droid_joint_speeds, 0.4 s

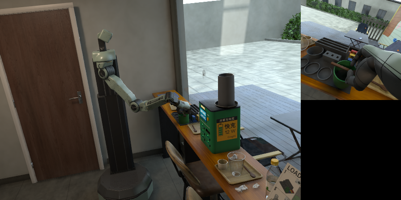R joints -48 39 75 40 -91 -25, 386 591 95, -37 5 -93, 1 100 5, 7, tips 22 38 129, 24 75 131, 8 52 90, -13 48 80. Torso joints 672. Base. Camera 2286 30 881, -94 14 -31, 18 98 -11

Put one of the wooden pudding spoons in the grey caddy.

[-0.02, -0.05, 0.02, -0.02, 0.05, 0.01, 0.94, 0.000, 0.000, 0.000, 0.000, 0.000, 0.000, 0.000, 0.000, 0.000, 0.000, 0.000, 0.000, 0.000, 0.000, 0.000, 0.000]
